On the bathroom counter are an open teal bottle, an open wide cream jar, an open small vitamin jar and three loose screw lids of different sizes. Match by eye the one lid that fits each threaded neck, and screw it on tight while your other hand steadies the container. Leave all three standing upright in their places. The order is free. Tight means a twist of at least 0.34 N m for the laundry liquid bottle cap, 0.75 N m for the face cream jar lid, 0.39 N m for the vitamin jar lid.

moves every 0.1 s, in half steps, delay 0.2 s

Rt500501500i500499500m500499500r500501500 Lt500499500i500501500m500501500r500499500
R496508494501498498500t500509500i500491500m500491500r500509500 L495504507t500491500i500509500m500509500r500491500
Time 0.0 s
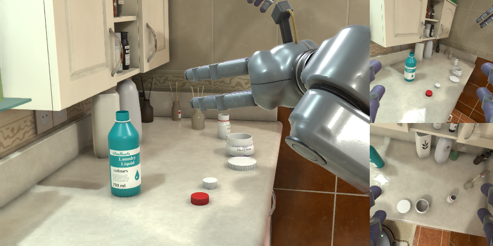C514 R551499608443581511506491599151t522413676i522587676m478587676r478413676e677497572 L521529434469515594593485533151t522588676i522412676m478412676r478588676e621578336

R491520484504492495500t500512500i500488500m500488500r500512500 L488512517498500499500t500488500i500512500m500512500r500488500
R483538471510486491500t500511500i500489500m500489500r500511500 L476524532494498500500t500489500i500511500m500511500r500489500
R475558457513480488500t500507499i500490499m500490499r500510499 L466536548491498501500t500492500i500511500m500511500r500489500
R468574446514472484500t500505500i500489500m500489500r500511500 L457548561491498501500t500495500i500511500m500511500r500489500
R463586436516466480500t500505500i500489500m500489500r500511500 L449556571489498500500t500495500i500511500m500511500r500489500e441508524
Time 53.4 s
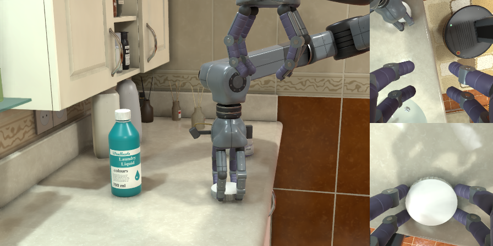C514 R523610522500600499497501600070t523456676i522545675m478545676r478455675e611526579 L535531472500600499589500455052t522535676i522464676m478465676r478535676e533487369

R501460498t499499500i500501500
R501460498
R500468500
R500478500
R501488498
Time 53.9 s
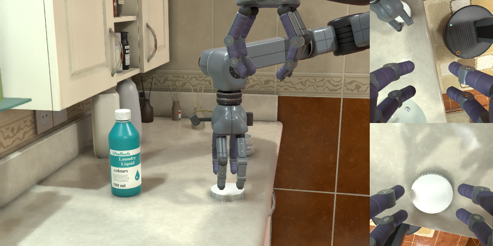C514 R523602522499600499497501600082t522450676i522551675m478550676r478450675e612523580 L535531472500600499589500455052t522535676i522464676m478465676r478535676e533487369

hold
hold
R500500500
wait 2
Re501512496
hold
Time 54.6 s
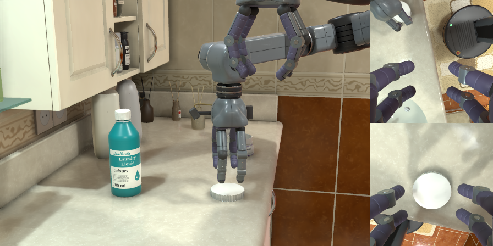C514 R523599522500600499497501600082t522450676i522551676m478550676r478450675e612522580 L535531472500600499589500455052t522535676i522464676m478465676r478535676e533487369

Rt500499500e502520494 L500500500t500501500i500499500m500498500r500501500
R499488502502500501500t500491500i500509500m500509500r500491500 L499506504500494500500t500510500i500491500m500490500r500510500
R503474503501500503500t500486500i500513500m500514500r500486500 L499514510500482500500t500518500i500482500m500482500r500518500
R506448513502502507500i500512500m500512500 L495526520500466500500t500517500i500482500m500482500r500518500
R514428522504504514500r500493500 L494536530500450500500
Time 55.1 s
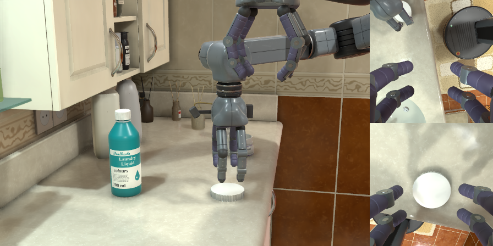C514 R523596523499600500497500600097t522442676i522557676m478558676r478443676e613525580 L535533473500600499592500460070t522545676i522456676m478456676r478544676e532487370

R519416536505506521500 L492546540502438501500i500495500
R526414547506506525500 L491552543501430503500
R530424553507506528500 L489552543501432503500
R532444554505506527500 L491546537502438501500
R529460555504506525500 L492540533502444501500
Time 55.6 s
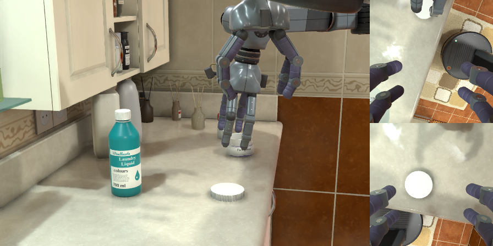C514 R528574533478597506503494600109t522436676i522564676m478564676r478436676e633505585 L532546484500600499598500517091t522555676i522445676m478445676r478555676e531490379

R529468557504506525500 L491538531502448501500
R532478560504506525500e601414461 L491538533502448501500
R533484563504506525500 L493540532502448501500
R536488568502504524500 L494542534501446503500
R540494578503504527500 L491546539499438502500
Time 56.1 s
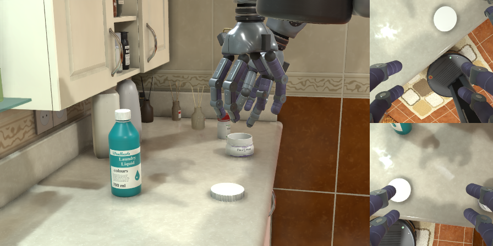C514 R535567548458590512510492599109t522436676i522564676m478564676r478436676e656483579 L530556492500600499580500560091t522555676i522445676m478445676r478555676e531493385

R545500588504506531500 L489552543500430500500
R547510595504506535500 L490556547502424501500
R548520598504506537500e567486443 L489558549502422501500
R543530587503506535500 L489554545501428503500
R535538574501506532500e502486488 L490550541501434503500
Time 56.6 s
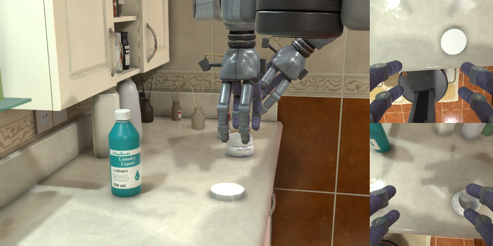C514 R548567574433572518518492598109t522436676i522564676m478564676r478436676e684467559 L527571505501600499519501598091t522555676i522445676m478445676r478555676e532500400

R532548566502506530500 L490550541502436501500
R530570566503504533500 L489556543502430501500
R524590559503504535500e470568555 L486566546502426501500
R509598554503504533500e455588567 L490578545502432501500
R492594546504504525500e443588565 L494582536501444503500
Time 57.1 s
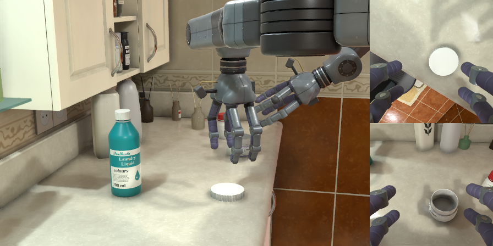C514 R555581591416550522523497597109t522436676i522564676m478564676r478436676e681467561 L525585515501600500460501592091t522555676i522445676m478445676r478555676e535506410

R477574530502502513500e451572549 L495572520501466503500
R472548513502502507500 L496552505502486501500
R478524503 L499532497502494501500
R487510500 L501516498
hold
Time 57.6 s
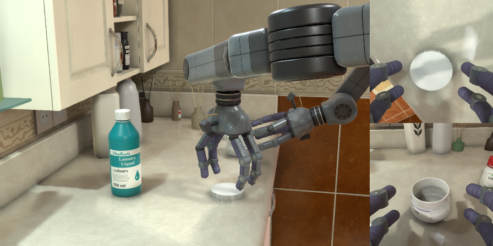C514 R552601601410535524526500597109t522436676i522564676m478564676r478436676e668487576 L523604522500600500430500572091t522555676i522445676m478445676r478555676e541516420

hold
hold
hold
hold
hold
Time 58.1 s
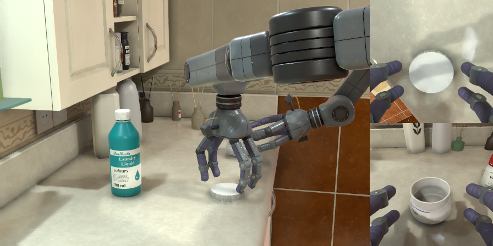C514 R551601601410535525526499597109t522436676i522564676m478564676r478436676e667489577 L523605523500600500430500571091t522555676i522445676m478445676r478555676e541517420

hold
hold
R501498498
hold
L501500498
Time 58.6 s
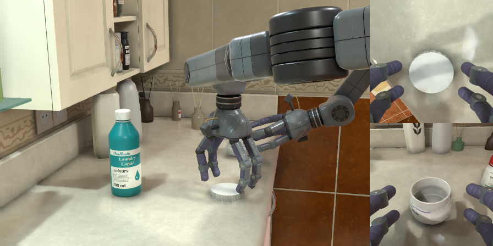C514 R551601601410535525526499597109t522436676i522564676m478564676r478436676e667489577 L523605523500600500430500571091t522555676i522445676m478445676r478555676e541517420

R500500500
R497502501 L500502500
R493504502 L500504500
R484508503 L499508497
R480512503498500499500 L499514497
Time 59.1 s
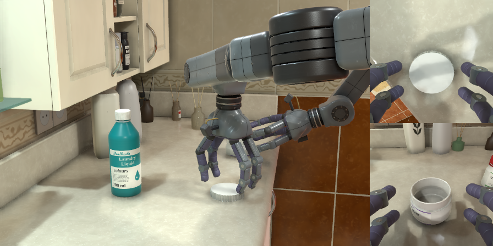C514 R550601601410535525526499597109t522436676i522564676m478564676r478436676e667489577 L523605522500600500430500571091t522555676i522445676m478445676r478555676e541517420

R475516506 L498516499
R472516507 L498518499
R475514506 L498516499
R480512503 L501514498
R486508504 L501508498
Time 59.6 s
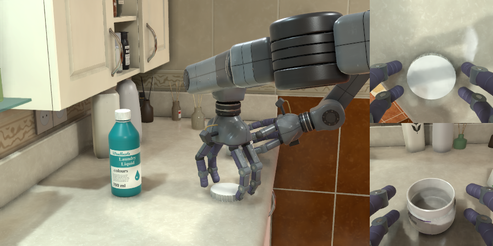C514 R544605603410536524526500597109t522436676i522564676m478564676r478436676e662493579 L523609522500600500430500571091t522555676i522445676m478445676r478555676e542519421

R491504501 L501504498
R496500501 L500502500
hold
R500500500
hold
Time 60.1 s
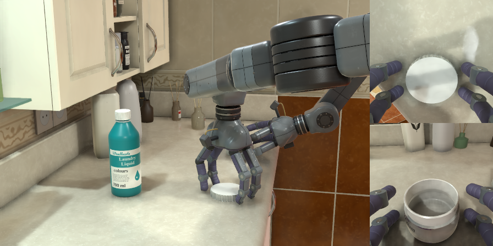C514 R541607603410536524526500597109t522436676i522564676m478564676r478436676e659495580 L523611522500600500430500571091t522555676i522445676m478445676r478555676e542520421

Rt500506500i500498500m500498500r500502500 Lt500498500i500501500m500502500r500498500
Rt500515500i500489500m500490500r500511500 Lt500489500i500510500m500510500r500490500
R500498500t500515500i500487500m500488500r500513500 L500498500t500488500i500512500m500512500r500488500
Rt500508500i500487500m500488500r500513500 Lt500488500i500512500m500512500r500488500
Ri500488500m500488500r500512500 Lt500489500i500512500m500512500r500488500
Rt500501500i500488500m500488500r500512500 Lt500492499i500512498m500512498r500488498
R501500498t500505500i500488500m500501500r500499500 Lt500480495i500530492m500531492r500470492
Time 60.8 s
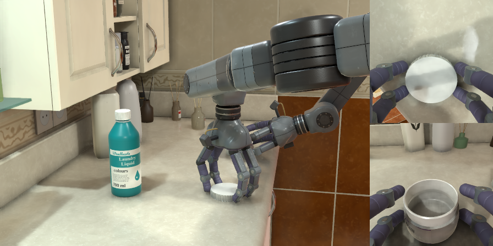C514 R541607604410536524526500597082t522451676i522552676m478553676r478448676e659495580 L523611522500600500430500571069t522543676i522455676m478455676r478545676e542520421

Rt500511500i500489500m500501500r500499500 Lt500468489i500547482m500548482r500454483
Rt500512500i500502500 Lt499466489i500549482m500550482r500452482
Rt500501500i500496500m500496500r500505500 Lt499467489i500548482m500549482
Rt500513497i500473494m500474496r500525497
Rt500526493i500453485m500455489r500542490
